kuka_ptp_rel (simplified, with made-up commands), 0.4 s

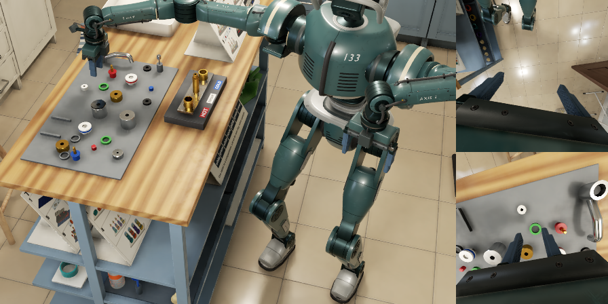R joints 69 81 -66 41 -97 84 30, 336 -763 94, 4 -9 -100, -94 -34 -1, 39. L joints -26 127 45 123 125 -82 53, 343 236 257, 0 0 -100, 0 100 0, 110. Torso joints 406. Base. Camera 1527 633 1485, -57 -41 -71, -58 82 0

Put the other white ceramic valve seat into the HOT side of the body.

R: PTP_REL {A1 -0.13, A2 0.52, A3 -0.01, A4 0.98, A5 0.17, A6 0.02, A7 0.49}
L: PTP_REL {A1 0.20, A2 -0.38, A3 -0.10, A4 0.19, A5 -0.11, A6 -0.12, A7 -0.06}
SET_base({forward 31.2, left -39.5, turn_left 0.11})
